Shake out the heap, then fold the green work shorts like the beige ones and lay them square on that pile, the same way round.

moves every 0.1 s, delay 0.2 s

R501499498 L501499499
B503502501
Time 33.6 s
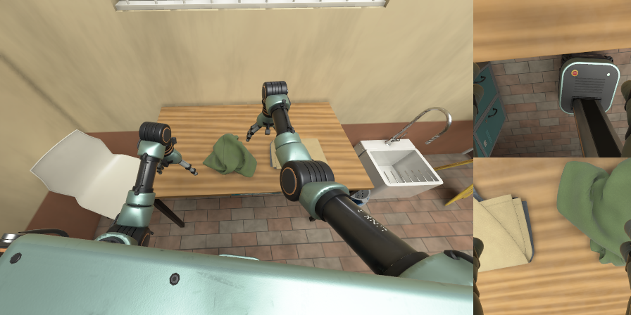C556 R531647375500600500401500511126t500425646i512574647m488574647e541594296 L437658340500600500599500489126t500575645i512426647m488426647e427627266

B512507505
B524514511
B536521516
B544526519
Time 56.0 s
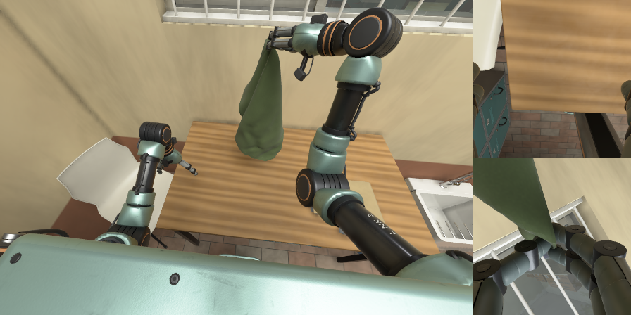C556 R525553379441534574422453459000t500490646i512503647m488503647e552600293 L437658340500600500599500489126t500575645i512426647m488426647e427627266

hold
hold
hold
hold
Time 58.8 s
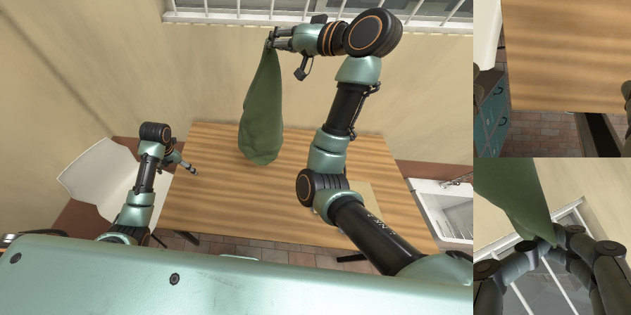C556 R525553379441534574422453460000t500490646i512503647m488503647e552600293 L437658340500600500599500489126t500575645i512426647m488426647e426627266

hold
hold
hold
hold
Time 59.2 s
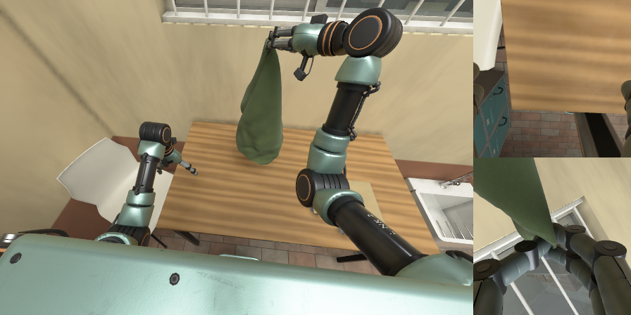C556 R525553379441534574422453460000t500490646i512503647m488503647e552600293 L437658340500600500599500489126t500575645i512426647m488426647e426627266

hold
hold
hold
hold
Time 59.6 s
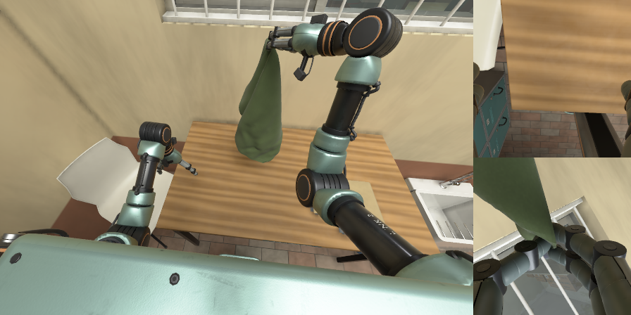C556 R525553379441534574422453460000t500490646i512503647m488503647e552600293 L437658340500600500599500489126t500575645i512426647m488426647e426627266

hold
hold
hold
hold
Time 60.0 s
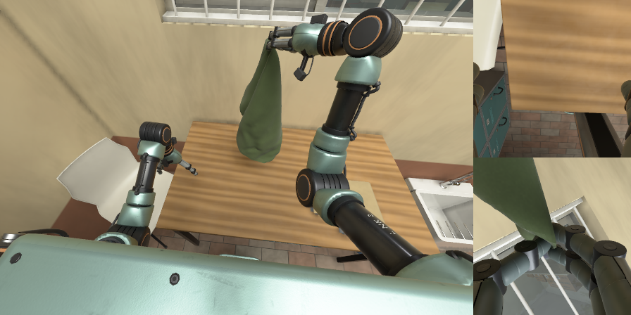C556 R525553379441534574422453460000t500490646i512503647m488503647e552600293 L437658340500600500599500489126t500575645i512426647m488426647e426627266

hold
hold
hold
hold
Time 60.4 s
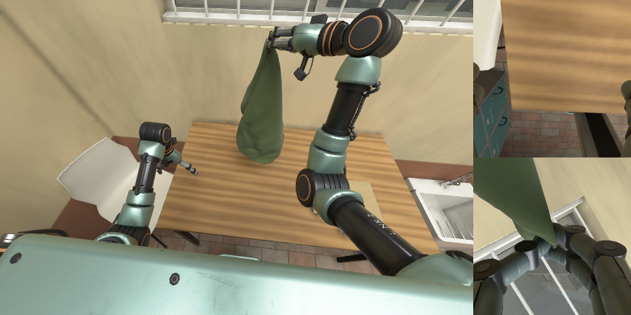C556 R525553379441534574422453460000t500490646i512503647m488503647e552600293 L437658340500600500599500489126t500575645i512426647m488426647e426627266

hold
hold
hold
hold
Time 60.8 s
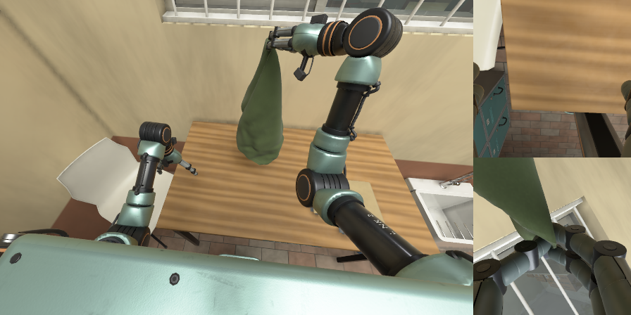C556 R525553379441534574422453460000t500490646i512503647m488503647e552600293 L437658340500600500599500489126t500575645i512426647m488426647e426627266

hold
hold
hold
hold
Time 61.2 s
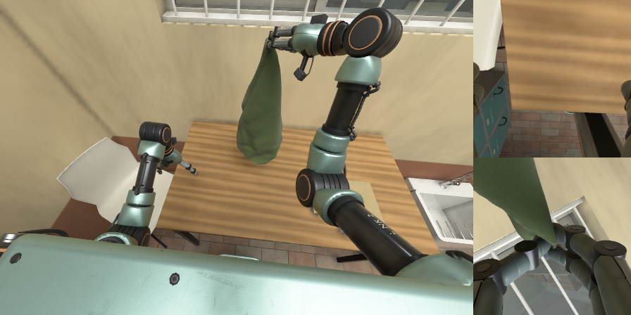C556 R525553379441534574422453460000t500490646i512503647m488503647e552600293 L437658340500600500599500489126t500575645i512426647m488426647e426627266

hold
hold
hold
hold
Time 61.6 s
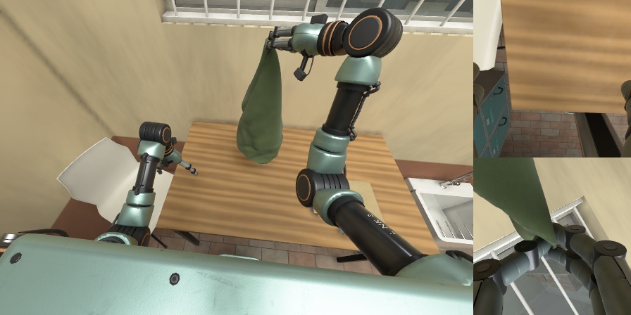C556 R525553379441534574422453460000t500490646i512503647m488503647e552600293 L437658340500600500599500489126t500575645i512426647m488426647e426627266

hold
hold
hold
hold
